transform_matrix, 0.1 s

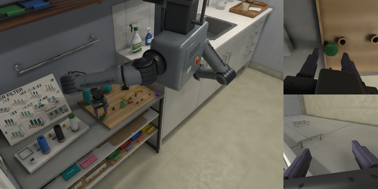R 19 -593 66, -4 -71 -70, -2 70 -71, 94. L 410 202 63, 0 0 -100, -44 -90 0, 54. Base. Camera -387 925 1118, 41 -64 -65, -84 -54 0
right matrix: -0.999 -0.017 -0.042 0.019 0.019 0.700 -0.714 -0.593 0.042 -0.714 -0.699 0.066; gripper: 0.094
left matrix: 0.898 -0.440 0.001 0.410 -0.440 -0.898 -0.003 0.202 0.002 0.002 -1.000 0.063; gripper: 0.054
base: 0.000 0.000 0.000

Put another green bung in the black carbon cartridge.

right matrix: -0.999 -0.017 -0.042 0.018 0.019 0.700 -0.714 -0.593 0.041 -0.714 -0.699 0.066
left matrix: 0.898 -0.440 -0.003 0.409 -0.440 -0.898 -0.004 0.203 -0.001 0.004 -1.000 0.040
